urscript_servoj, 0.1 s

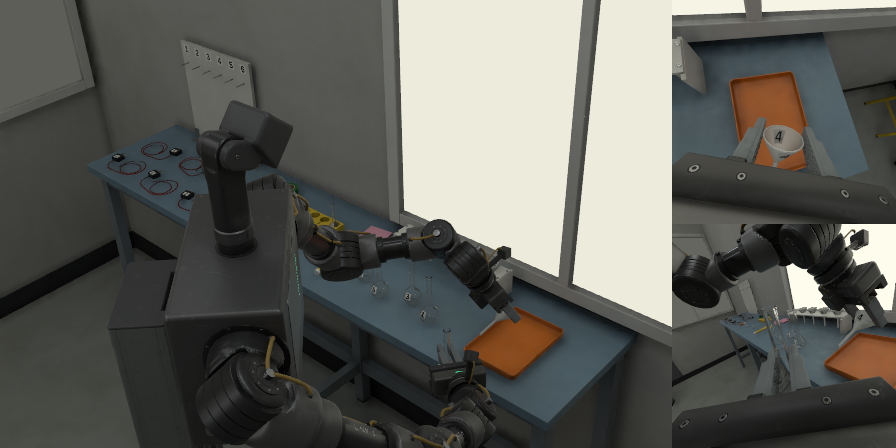R joints 45 -10 -91 49 -8 35 -140, 420 288 162, -14 99 -5, 99 14 0, 13. L joints 19 36 -8 91 -55 -62 86, 587 451 130, 53 18 -83, 35 -94 2, 48. Torso joints 890. Camera 255 -1167 1444, -3 84 -54, 100 -1 -7
servoj([0.7852, -0.1689, -1.5904, 0.8603, -0.1429, 0.6047, -2.4358]) # right
rq_move(225) # right
servoj([0.3323, 0.6267, -0.1348, 1.5825, -0.9611, -1.0811, 1.5037]) # left
rq_move(144) # left
set_torso([0.890])

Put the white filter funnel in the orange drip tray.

servoj([0.7852, -0.1688, -1.5906, 0.8612, -0.1430, 0.6049, -2.4359]) # right
rq_move(236) # right
servoj([0.4131, 0.6210, -0.1705, 1.3947, -0.9176, -1.0417, 1.4277]) # left
rq_move(154) # left
